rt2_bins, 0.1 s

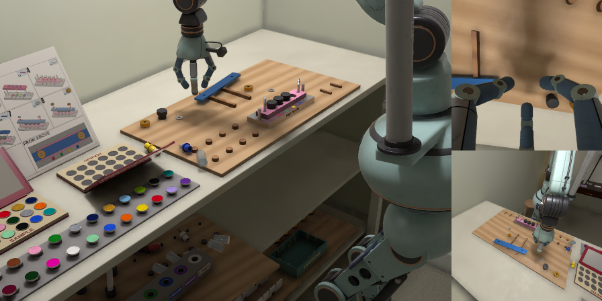R 533 153 104, 0 -1 -100, 32 95 -1, 40, tips 0 -28 146, 24 14 147, -24 14 146. Base. Camera -527 1275 779, 56 -66 -50, -77 -64 -1

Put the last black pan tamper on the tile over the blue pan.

0 139 141 126 128 128 126 183 128 128 128 128 128 128 128 128 128 128 128 128
